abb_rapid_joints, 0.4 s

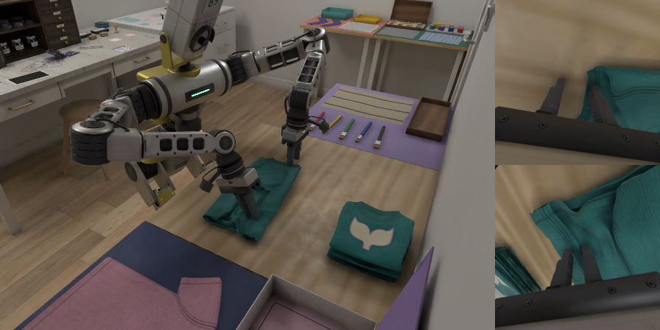R joints 107 46 -110 118 -108 65 -18, 470 -147 24, 43 9 -90, -89 -8 -44, 16. L joints 118 41 -122 118 -75 67 80, 384 151 15, 1 -5 -100, 21 -98 5, 40. Torso joints 240. Base. Camera 951 -683 660, -56 61 -56, 73 68 1
T_ROB_R: MoveAbsJ [106.6,46.1,-110.0,118.2,-107.8,64.9,-18.3], vmax, fine, tool0;
T_ROB_R: g_MoveTo 16.4;
T_ROB_L: MoveAbsJ [118.5,41.2,-121.9,117.5,-75.4,67.4,80.1], vmax, fine, tool0;
T_ROB_L: g_MoveTo 40.1;
Set_torso [240.2];
Set_base [0.0,0.0,0.0];

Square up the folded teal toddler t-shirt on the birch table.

T_ROB_R: MoveAbsJ [107.7,47.1,-109.3,118.7,-104.5,65.8,-21.4], vmax, fine, tool0;
